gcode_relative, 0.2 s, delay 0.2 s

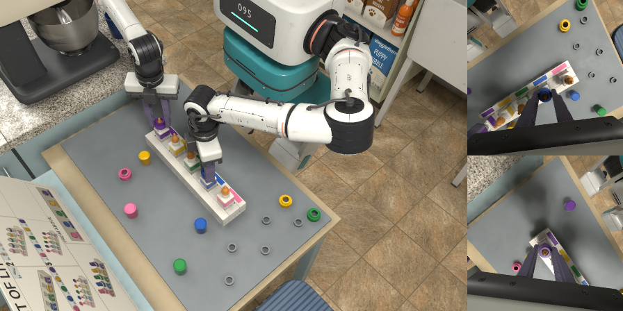R 409 -53 117, 0 0 -100, -71 70 0, 34. L 412 163 117, 0 0 -100, 41 91 0, 34. Base. Camera 745 640 1019, -38 -43 -82, -76 66 1

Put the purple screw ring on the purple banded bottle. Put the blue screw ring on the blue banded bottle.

T1 G91 G1 X-1.0 Y0.0 Z-0.2 A0.1 B-0.3 C-23.6 S1.3
T2 G91 G1 X-0.5 Y0.8 Z-0.2 A0.1 B0.0 C-23.3 S0.2
